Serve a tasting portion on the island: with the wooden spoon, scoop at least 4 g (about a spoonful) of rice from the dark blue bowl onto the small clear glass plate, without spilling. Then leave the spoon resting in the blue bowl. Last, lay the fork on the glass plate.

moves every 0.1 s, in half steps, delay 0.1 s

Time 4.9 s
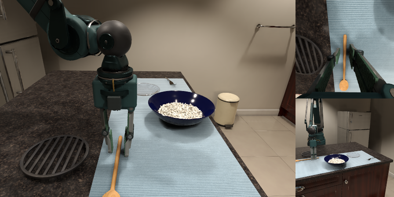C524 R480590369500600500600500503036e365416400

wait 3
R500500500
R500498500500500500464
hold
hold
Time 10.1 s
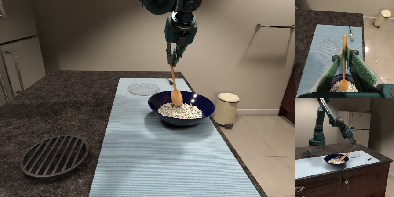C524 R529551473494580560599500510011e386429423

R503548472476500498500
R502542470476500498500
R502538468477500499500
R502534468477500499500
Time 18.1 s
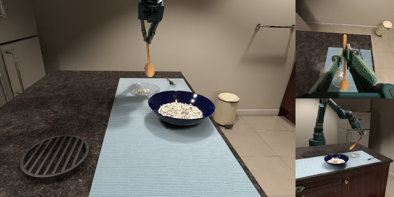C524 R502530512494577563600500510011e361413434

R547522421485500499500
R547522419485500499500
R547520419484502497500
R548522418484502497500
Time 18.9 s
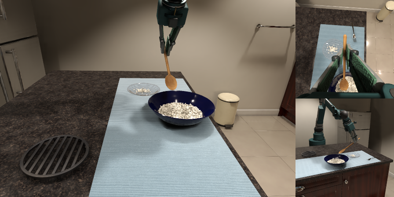C524 R522538477495588548599500510011e375421427

R533564447482502498500
R519582475482500498500
R508586493482500498500
R502576499484500497500
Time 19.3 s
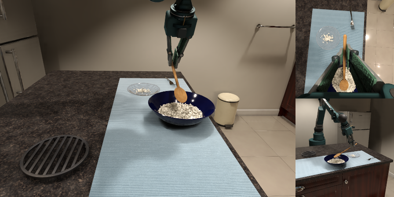C524 R529551465496592538600500509011e382427426

R499556498489500498500
R500540494492500501500
R502528487
R502522487498500501500
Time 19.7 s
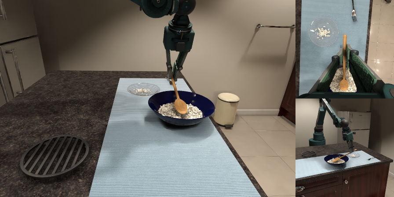C524 R530565464497595530600500509011e386430428

R501516489497500499523
hold
hold
hold
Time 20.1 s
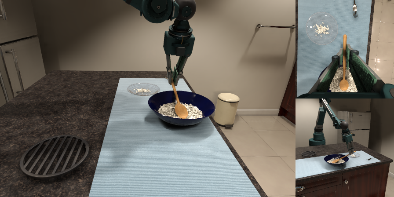C524 R530568463497596529600500509011e387431428

hold
hold
hold
hold
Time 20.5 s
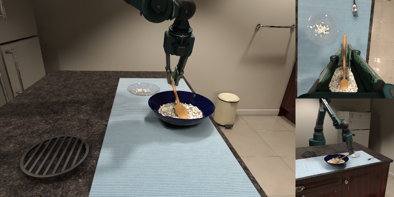C524 R530568463497596529600500509030e387431428

hold
hold
hold
hold
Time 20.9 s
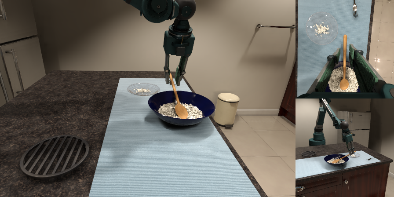C524 R530568463497596529600500509034e387431428

hold
hold
hold
hold
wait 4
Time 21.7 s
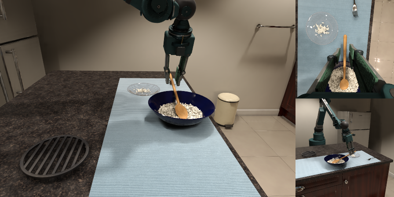C524 R530568463497596529600500509034e387431428

R500484494498500501500
R501464491496500499500
R503440495491500499500
R504432511489498499500
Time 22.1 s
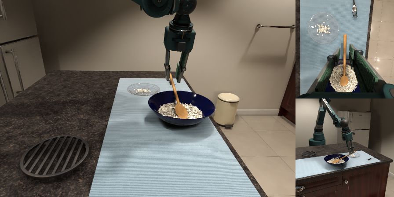C524 R530563461497596527600500509034e386429428

R506456555487496500500
R508488599487496498497
R509508621489496498500
R507510620489496498496
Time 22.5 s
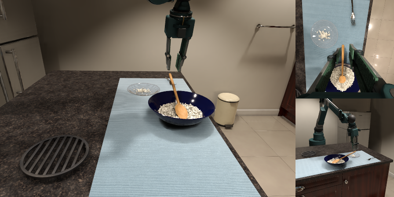C524 R532555476497598518599501512035e384429435

R507514622489496498500
R507512622491496497500
R508512618491496497500
R508516618491496497500
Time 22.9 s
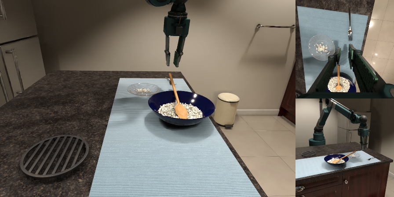C524 R533558502498600509599501515030e388435448

R507522614492496496500
R506530606494496496497
R505544585494496496497
R505556564497498497500
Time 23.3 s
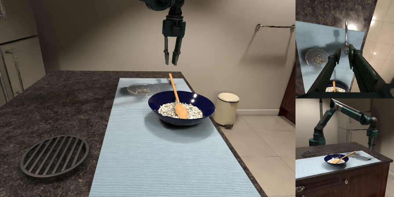C524 R534563526499600501598501518031e392444463

R503570535
R500574513
R500562500502500499500
R500542500
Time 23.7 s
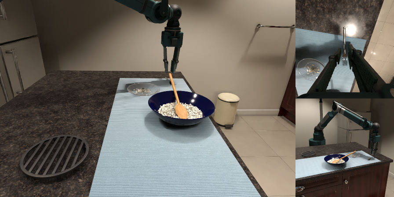C524 R535578533500600500598500518027e396451469

R500520500
hold
R499498498
hold
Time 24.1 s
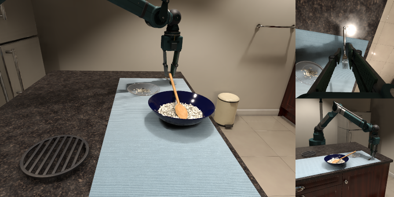C524 R535582533500600500598500518027e397453470

hold
R499512504500498500497
R501524508498496501500
R501530508498494501500
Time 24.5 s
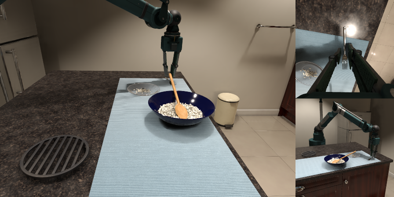C524 R535584533500600500598500519028e398454470

R499528504
R499524503
R501520502
hold
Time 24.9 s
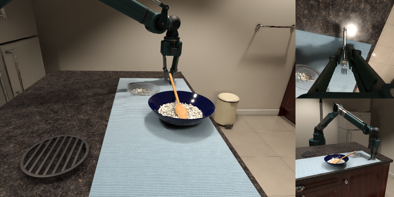C524 R534590534500600500598500522024e399457471

R500502500
hold
R500502500500500500484
hold
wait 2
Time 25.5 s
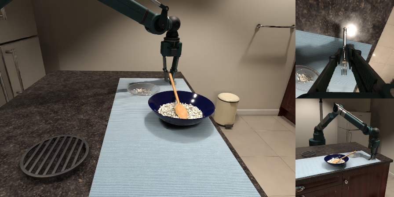C524 R535591534500600500598500522024e400457471

hold
hold
hold
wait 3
R500500500500500500497
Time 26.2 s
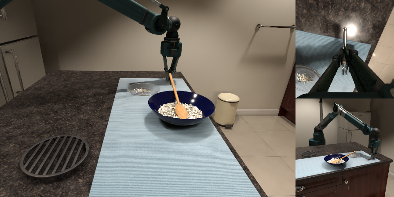C524 R535591534500600500598500522008e400457471

hold
hold
R497484497
R492464490
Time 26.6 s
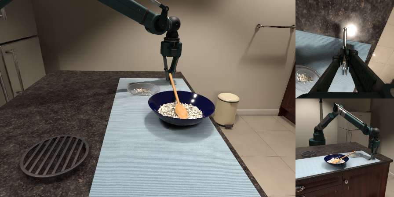C524 R535591534500600500598500522008e400457471

R483440480
R473430471
R454442450502500499500
R439464432503500501500
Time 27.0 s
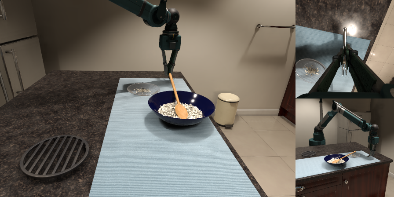C524 R531579530500600500598500522008e394449468

R430482422503500503500
R428494423
R429498421501500504500
R430498422501500504500
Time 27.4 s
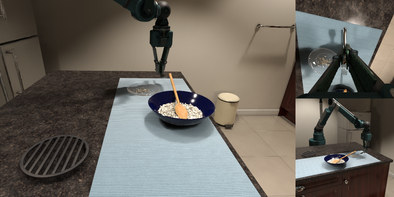C524 R517574514501600503598499522008e382432458

R436504429501500504500
R446512440502500506500
R468524462504500505500
R489530485504500505500
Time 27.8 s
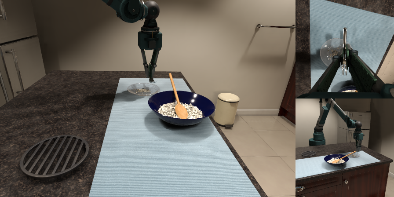C524 R504575500501600505598498521008e372422449

R499520498
hold
R500502500
R500502500
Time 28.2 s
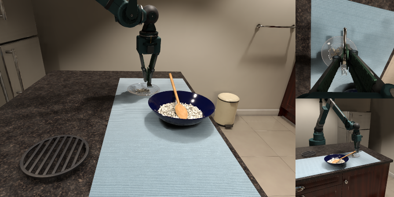C524 R501579497499600508598500521008e374423448

hold
hold
hold
hold
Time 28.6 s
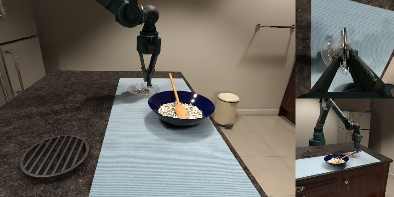C524 R501579497498600508598500522008e374423448

hold
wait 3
R500510500
R500522500
R500524500
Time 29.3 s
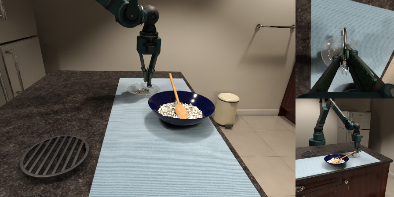C524 R501580497498600508598500522008e374424448

R499520498
R499518498
R500516500500500500513
R498508501
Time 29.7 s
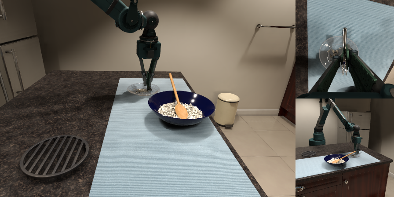C524 R501585496498600508598500522008e376425449

R500502500
hold
hold
hold
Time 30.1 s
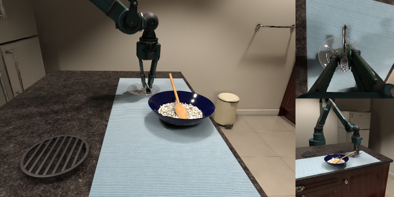C524 R501586496498600508598500522021e377426449

hold
hold
R500482500500500500503
R500460500500500500510
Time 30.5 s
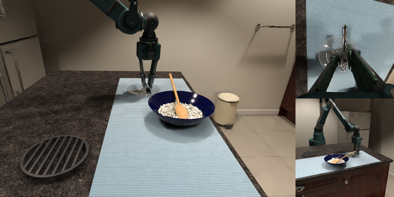C524 R501586496498600508598500522021e377426449

R495432497
R489412498497500499526
R469404489496500499500
R453410484495500497516
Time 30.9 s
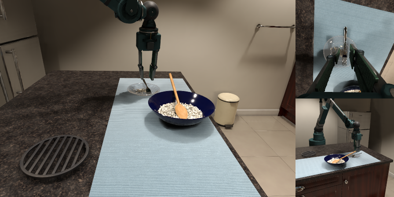C524 R500572496498600507598500522047e370420447

R442416479493500498500
R440426480491500499511
R454446484
R469464489496500499500
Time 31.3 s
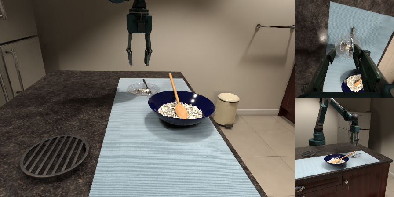C524 R489554492500600502598500522070e353410443

R487486494
R495496497
hold
hold
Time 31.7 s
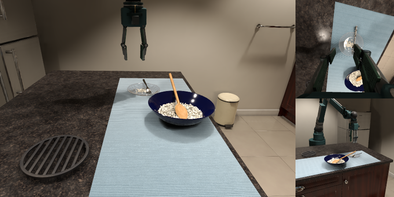C524 R485549490501600500598499522070e348407441

hold
hold
hold
hold
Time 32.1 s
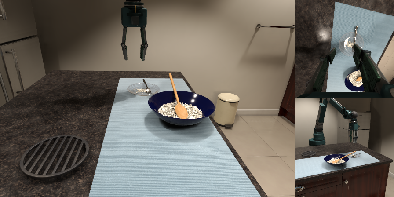C524 R485549490500600500598500522070e348407441

hold
hold
hold
hold
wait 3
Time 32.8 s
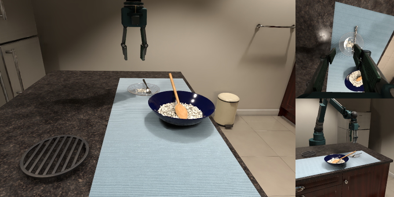C524 R485549490500600500598500522070e348407441

hold
hold
hold
hold
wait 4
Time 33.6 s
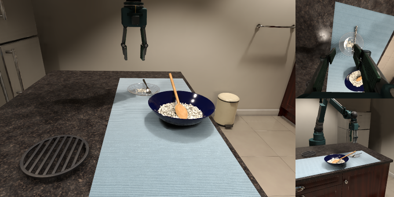C524 R485549490500600500598500522070e348407441

done
